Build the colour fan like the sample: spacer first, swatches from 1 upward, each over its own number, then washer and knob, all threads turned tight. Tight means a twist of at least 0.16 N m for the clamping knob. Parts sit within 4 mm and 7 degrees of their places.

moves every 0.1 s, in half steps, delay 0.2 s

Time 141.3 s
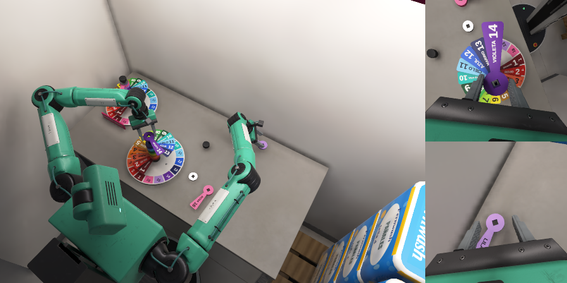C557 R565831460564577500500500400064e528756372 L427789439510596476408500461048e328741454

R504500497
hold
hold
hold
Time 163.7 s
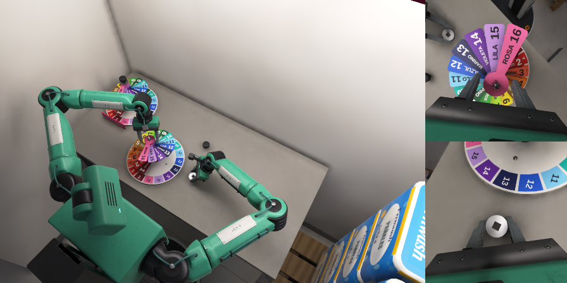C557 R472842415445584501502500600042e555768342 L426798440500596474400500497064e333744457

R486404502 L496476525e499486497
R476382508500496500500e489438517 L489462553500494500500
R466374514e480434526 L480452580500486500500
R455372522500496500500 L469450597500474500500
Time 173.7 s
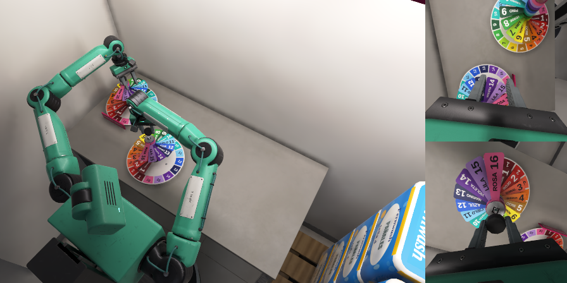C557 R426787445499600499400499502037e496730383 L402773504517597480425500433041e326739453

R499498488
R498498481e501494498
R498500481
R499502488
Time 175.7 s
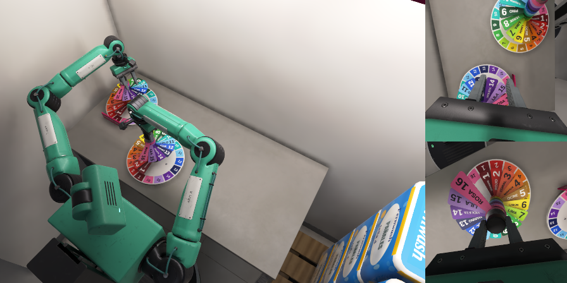C557 R425791442499600499444500583037e495723380 L402773503517597480425500433041e326739453

R498498499500614500500
R498498499500614500500
R497498501500614500500
R497498501500616500500
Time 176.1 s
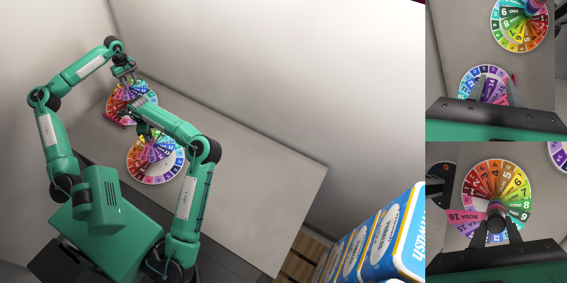C557 R426791442499600499512501599037e492718379 L402773503517597480425500433041e326739453

R499498502500616500500e470468489
R498498504503616499500
R498498504503614499500
R498498504503616499500e479484494
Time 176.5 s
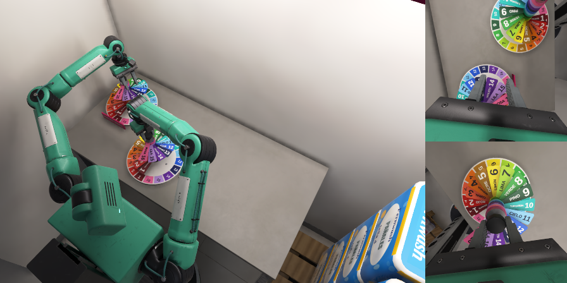C557 R425791441500600498587501549037e486710376 L402773503517597480425500433041e326739453

R500498504503614499500e484490496
R500498504503616499500e493498501
R500498504501616498500e496504503
R503498504501616498500e495502502
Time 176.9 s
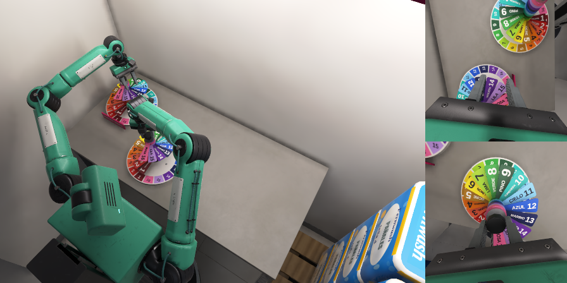C557 R425791441499600498598501480037e483707374 L402773503517597480425500433041e326739453

R503498504502614496500e496504503
R503498504502614496500e498506504
R504498502501614498500e495502502
R504496502501612498500e496504503
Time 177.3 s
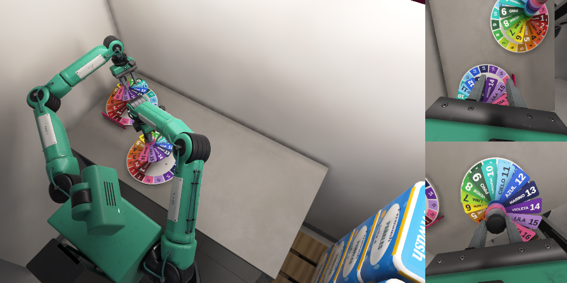C557 R425791441499600498551499414037e483707374 L402773503517597480425500433041e326739453

R504496502501596498500
R504496502500572500500e496504504
R504496500500540500500
hold
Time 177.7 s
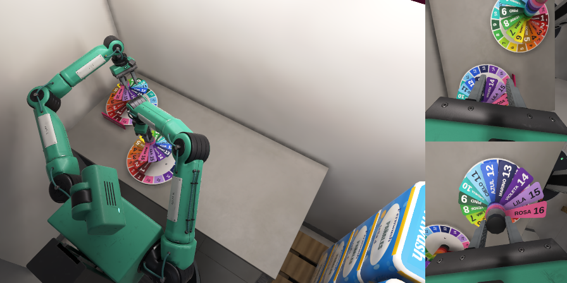C557 R425791442499600499480498402037e483706374 L402773504517597480425500433041e326739453

hold
hold
R502498496500500500500
hold
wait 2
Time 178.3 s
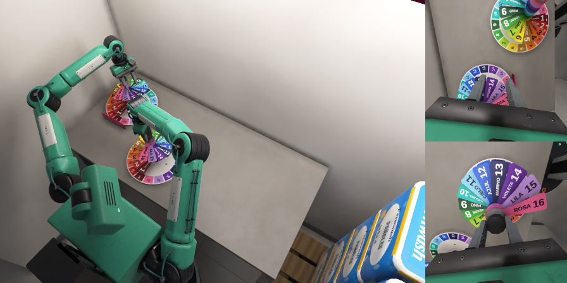C557 R425791442499600499469498405037e483706374 L402773504517597480425500433041e326739453

R500498496500500500500
hold
hold
hold
R502498496500500500514
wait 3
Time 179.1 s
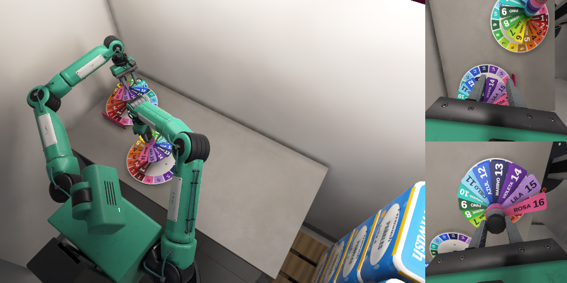C557 R425791442499600499469498405050e483706374 L402773504517597480425500433041e326739453

R499498497500494500500
R501498498500470500500
R503498499500442500500
R504498500500414500500
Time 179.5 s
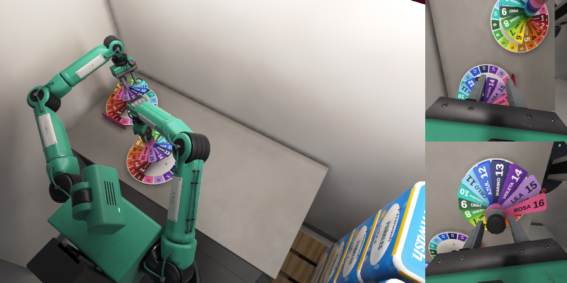C557 R425791442499600499477498403051e483707374 L402773504517597480425500433041e326739453

R504498497500394500500
R502498496500384500500
R500498496502382501500
R499498497502382501500
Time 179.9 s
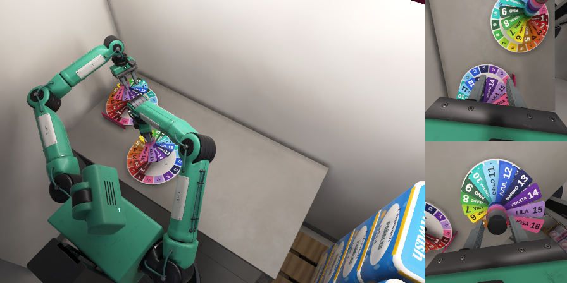C557 R425791442499600498546499411051e489713377 L402773504517597480425500433041e326739453

R500498496502382501500
R502498496500382500500
R502498496500382500500
R501498498500382500500
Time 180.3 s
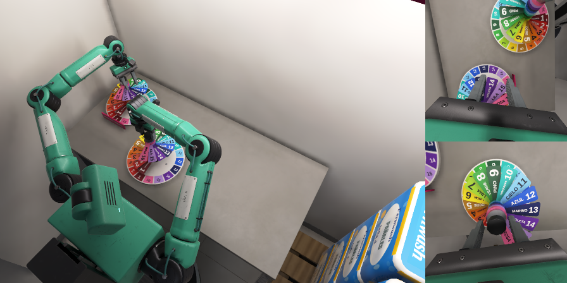C557 R425791442499600498597500476051e493721380 L402773504517597480425500433041e325739453

R499500497502382501500e506528510
R500500496502384501500
R500498496500384500500
R500498496500382500500
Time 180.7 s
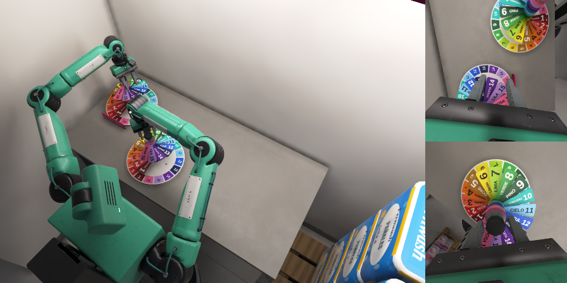C557 R425791442500600499582501557051e496726381 L402773504517597480425500433041e326739453

R501498498500382500500
R501498498500382500500
R500498496500382500500
R500498496500382500500
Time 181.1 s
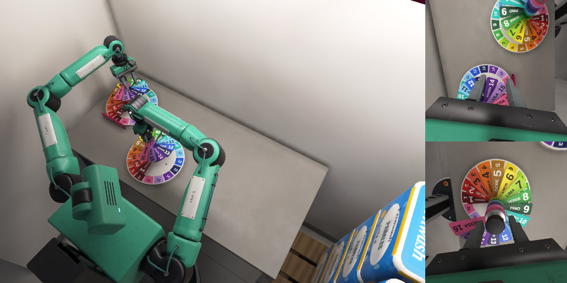C557 R425791442500600499511501599051e497732383 L402773504517597480425500433041e326739453

R502498496500382500500
R501500498499382502500
R501500498499382502500
R499498497500382500500e498516504
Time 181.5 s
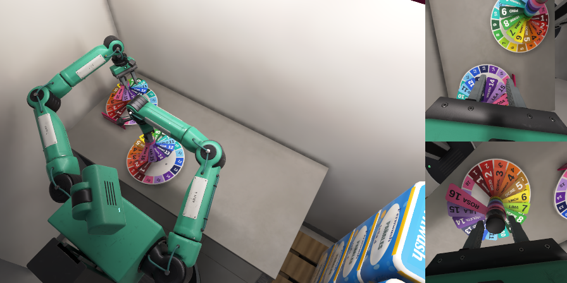C557 R425791442500600499440500580051e498736384 L402773504517597480425500433041e326739453

R500498496502388501500
R500498496500406500500
R500498496500430500479
R499498497500462500500
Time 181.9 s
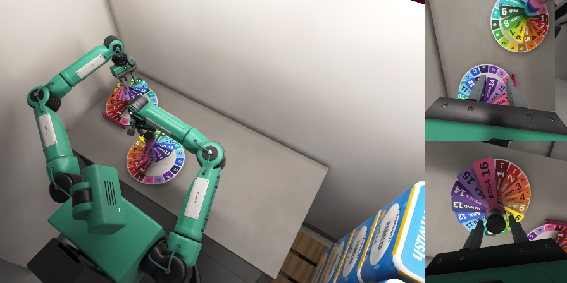C557 R425791442499600499401499512051e499739384 L402773504517597480425500433041e326739453

R502498496500486500500
R502498496
R502498496500506500500
R502498496500530500500
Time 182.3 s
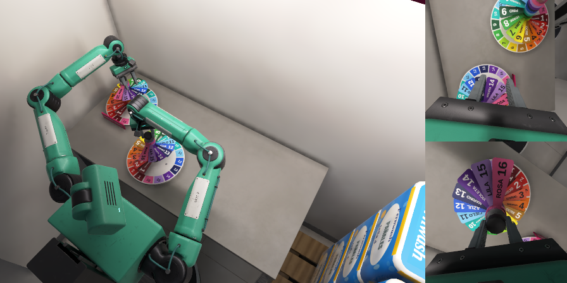C557 R425791442499600499401499487036e499741385 L402773504517597480425500433041e326739453

R502498496500558500504
R502498496500586500500
R502498496501606498500
R501498498501616498500
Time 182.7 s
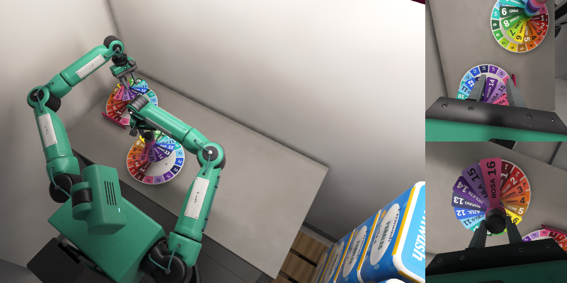C557 R425791442499600499401499516036e499740384 L402773504517597480425500433041e326739453

R499498497500618500500
R499498497500618500500e489478499
R499498497500618500500
R499498497501618498500
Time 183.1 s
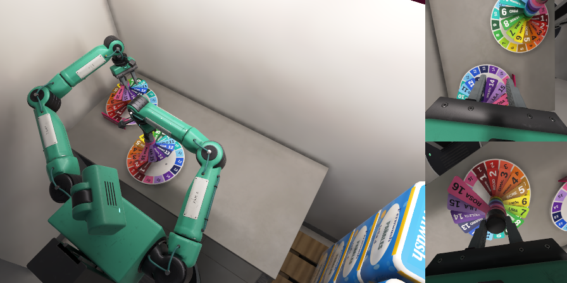C557 R425791442499600499445500583036e499737384 L402773503517597480425500433041e326739453

R498498499500618500500
R498498499500618500500
R500498500500618500500
R499498502500618500500
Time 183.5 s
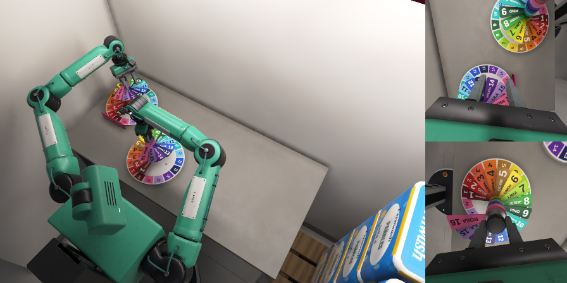C557 R426791442500600499536501593036e497731382 L402773503517597480425500433041e326739453

R499498502500618500500e485472495
R499498502502618501500
R499498502503618499500
R501498503503620499500
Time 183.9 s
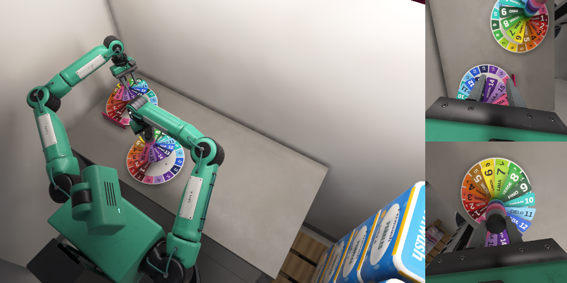C557 R425791441500600498594501535036e495725381 L402773503517597480425500433041e326739453

R501498503503618499500
R501498503501618498500
R503498504501618498500
R503498504501618498500
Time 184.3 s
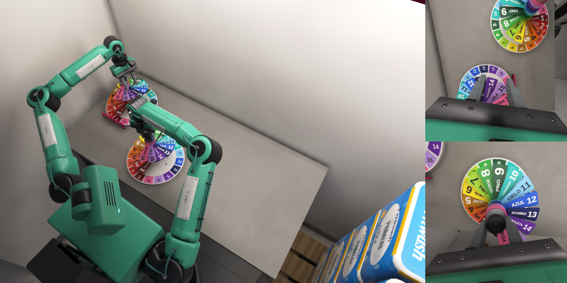C557 R425791441499600498592500462036e493720380 L402773503517597480425500433041e326739453

R504498502502618496500e469462487
R504498502502620496500
R504498502499614497500
R504498502501596498500
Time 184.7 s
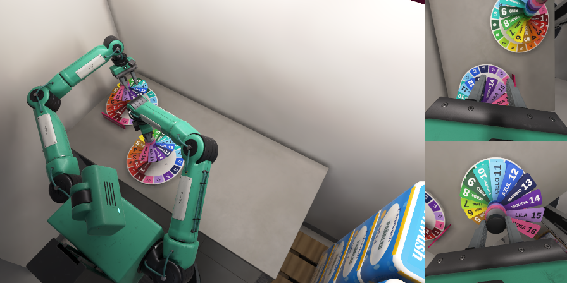C557 R425792442499600498522499402036e488711376 L402773504517597480425500433041e326739453

R504496500501570498500
R504496500501538498500
hold
hold
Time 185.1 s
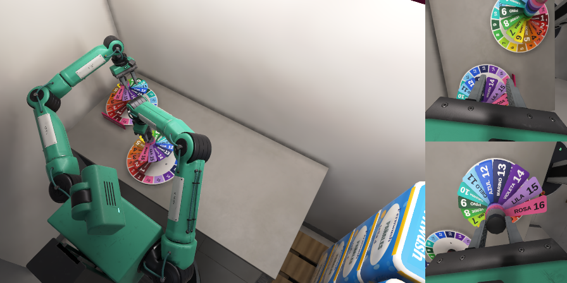C557 R425792442499600498470498405036e484707374 L402773504517597480425500433041e326739453

R502498496500500500500
hold
hold
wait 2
R502498496500500500500
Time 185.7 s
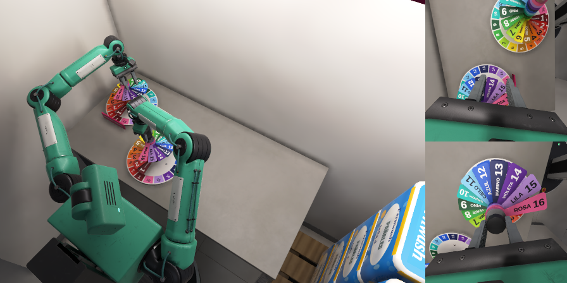C557 R425792442499600499468498405036e484707374 L402773504517597480425500433041e326739453

hold
hold
hold
R502498496500500500514
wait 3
R499498497500490500500
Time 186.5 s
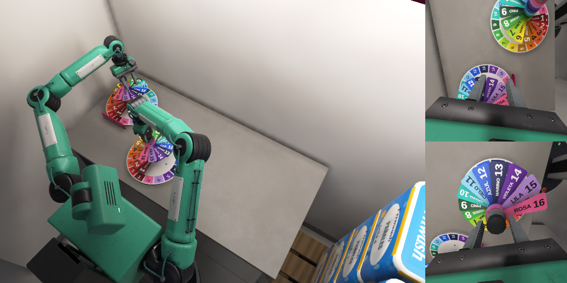C557 R425792442499600499468498405050e484707374 L402773504517597480425500433041e326739453

R501498498501466498500
R503498499500440500500
R503498499500412500500
R504498497500392500500
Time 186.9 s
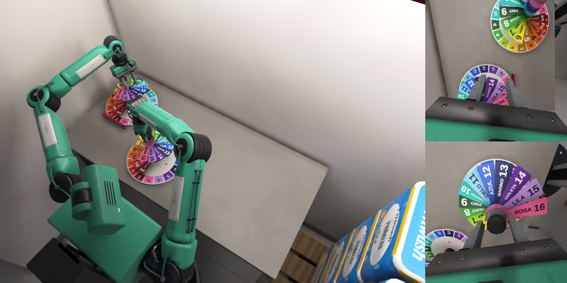C557 R425791442499600498491498400050e485709375 L402773504517597480425500433041e326739453

R502498496502384501500
R500498496502382501500
R500498496500382500500
R499498497500382500500
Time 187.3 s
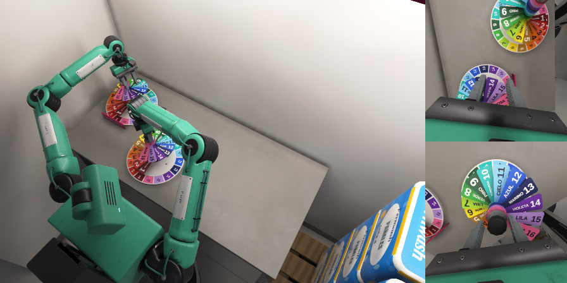C557 R425791442499600499565500424050e491716378 L402773504517597480425500433041e326739453

R499498497500382500500
R502500496500382500500
R502500496500382500500
R500498496500382500500
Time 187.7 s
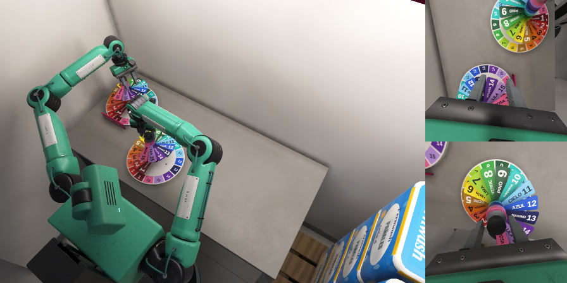C557 R425791442500600498599500488050e493721380 L402773504517597480425500433041e325739453

R500498496500382500500e504526509
R499498497499382502500
R499498497499382502500
R499498497500382500500
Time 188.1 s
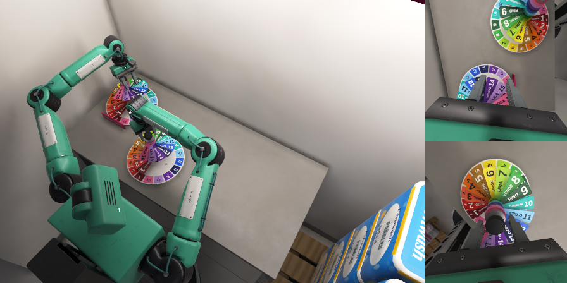C557 R425791442500600499574501567050e496727382 L402773504517597480425500433041e325739453

R502498496502382501500
R500498496502382501500
R502498496500382500500
R499498497500382500500
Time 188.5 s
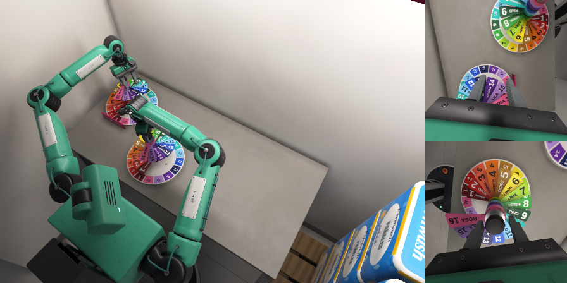C557 R425791442499600500488500599050e498734383 L402773504517597480425500433041e325739453

R501500498500382500500
R500500496500382500500
R502498496500382500500
R500498496500388500500
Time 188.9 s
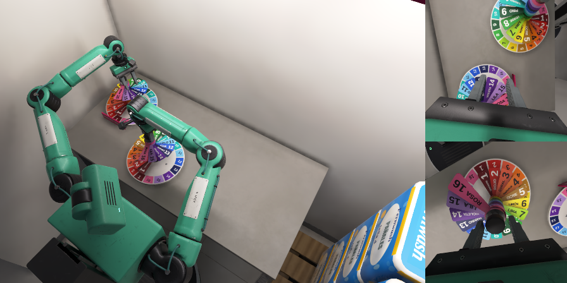C557 R425792442499600500417500556050e499739384 L402773504517597480425500433041e325739453

R499498497500406500500
R499498497500434500479
R502498496500466500500
hold
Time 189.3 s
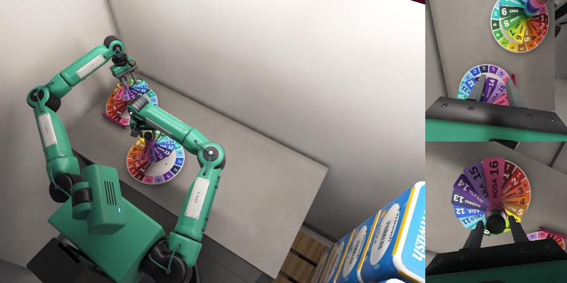C557 R425791442499600499400499497050e499741385 L402773504517597480425500433041e325739453

R502498496
R502498496500508500500
R502498496500532500500
R502498496500560500504e496488498
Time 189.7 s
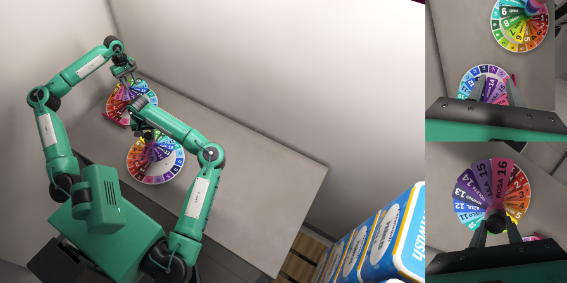C557 R425791442499600499401499489036e499742385 L402773504517597480425500433041e325739453

R502498496500588500500
R500498496500608500500
R500498496500618500500
R499498497500618500500
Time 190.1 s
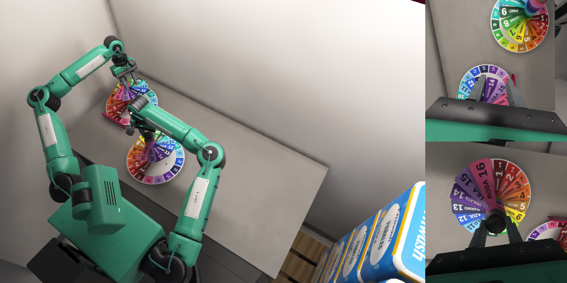C557 R425791442499600499407499536036e499739384 L402773504517597480425500433041e325739453

R499498497500618500500
R499498497500618500500
R498498499500620500500
R498498499500618500500e488476496
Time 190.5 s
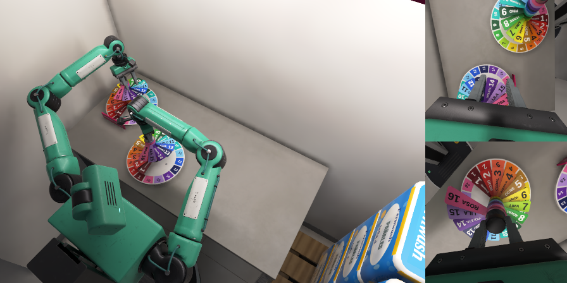C557 R426792442499600499476500597036e499735383 L402773503517597480425500433041e326739453

R498498499500618500500
R497498501500618500500
R499498502500618500500
R499498502500618500500
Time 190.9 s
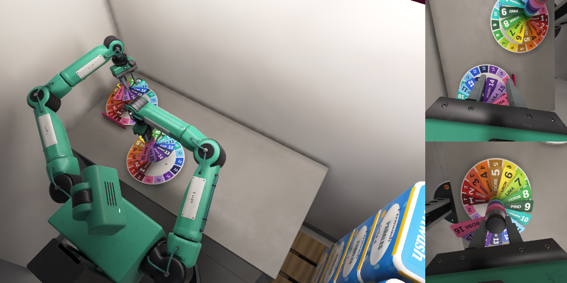C557 R426792441500600499557501582036e497730382 L402773503517597480425500433041e326739453

R499498502502620501500
R498498504502620501500
R500498504503618499500e481470493
R500498504503618499500
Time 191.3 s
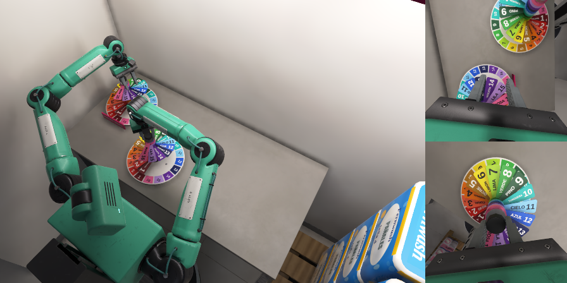C557 R425792441499600498599501511036e495725381 L402773503517597480425500433041e326739453

R503498504503618499500
R503498504501620498500
R503498504501620498500
R503498504501618498500
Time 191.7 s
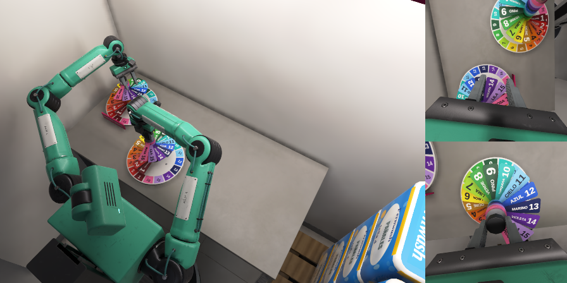C557 R425792441499600498581500441036e493720379 L402773503517597480425500433041e326739453

R504498502502618496500
R504498502500612496500
R504496500499594497500
R504496500501568498500
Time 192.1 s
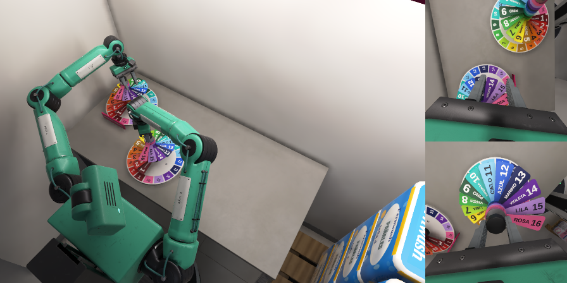C557 R425792442499600498500498400036e487711376 L402773504517597480425500433041e326739453

R504496500500536500500
hold
hold
R502498496500500500500
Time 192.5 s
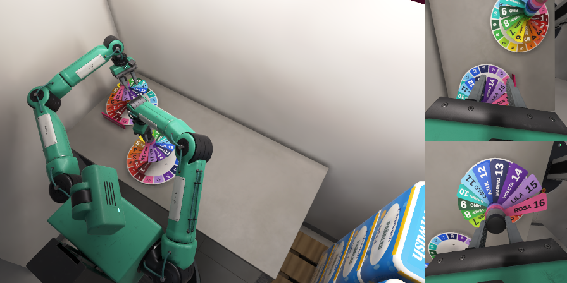C557 R425792442498600498469498405036e485709375 L402773504517597480425500433041e326739453

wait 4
R500498496500500500500
hold
hold
hold
R502498496500500500514
hold
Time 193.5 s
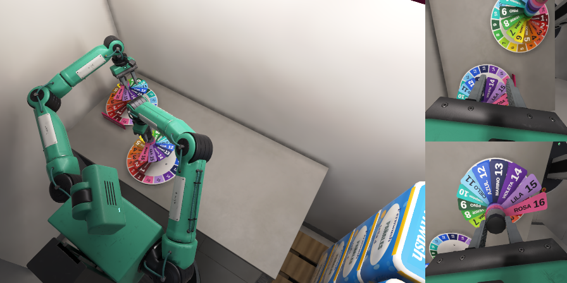C557 R425792442498600499469498405036e485708375 L402773504517597480425500433041e326739453

hold
hold
R501498498500490500500
R503498499501466498500
